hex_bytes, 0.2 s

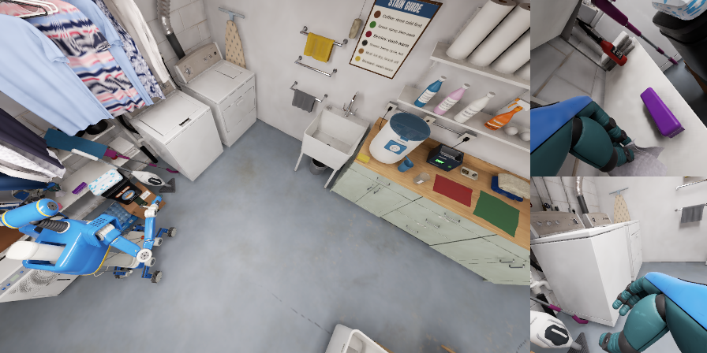R -1012 1562 608, -64 64 42, 55 0 84, 40, tips 15 19 124, 21 74 125, 4 74 125. L -2026 1616 728, -12 99 8, -26 5 -96, 0, tips 15 -31 125, 22 -45 124, 3 -47 126. Base. Camera 2350, 1 88 48, 100 -1 0

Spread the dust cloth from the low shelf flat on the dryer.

8008008008008008009508008008008008008008008008007ED7FA7848057C67FFFFF800800800800800800800800800800800800
